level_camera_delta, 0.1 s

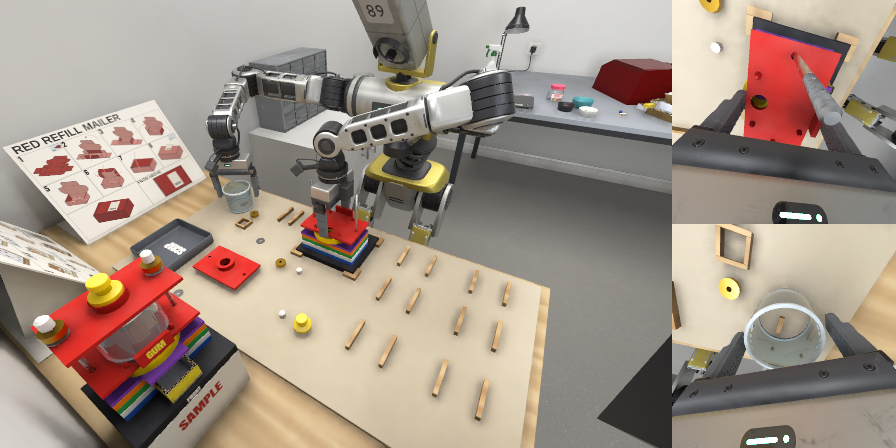R -318 519 823, 0 100 0, -100 0 2, 102. L -17 472 609, 1 100 0, 52 0 86, 93. Base. Camera 1398, -2 62 78, 100 3 0

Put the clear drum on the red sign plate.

R499500500500500500478 L500501500500500500495 B500500500
